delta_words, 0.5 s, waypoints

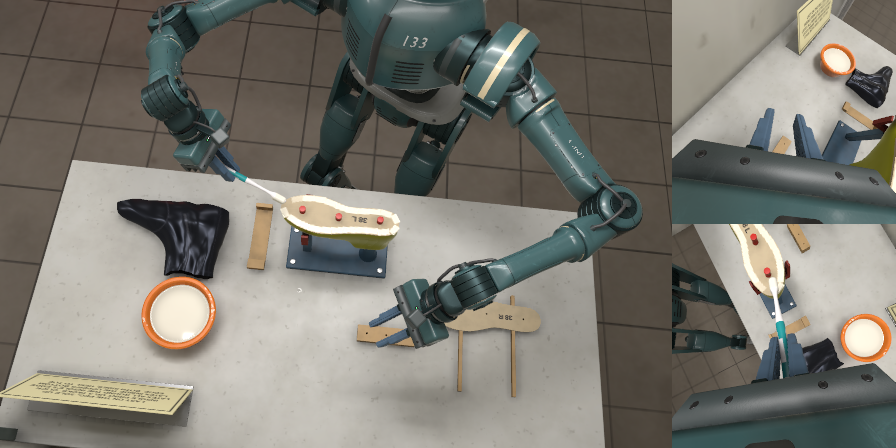R -165 1043 516, 42 88 -21, -37 -4 -93, 12. L 124 1083 213, -66 71 -22, -32 -1 95, 28. Base. Camera 1346, 4 93 37, 100 -4 0

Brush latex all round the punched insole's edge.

R left 43 down 29 near 52 tipaway 1 cw 18 tipleft 3 close 12 L right 0 B500500500
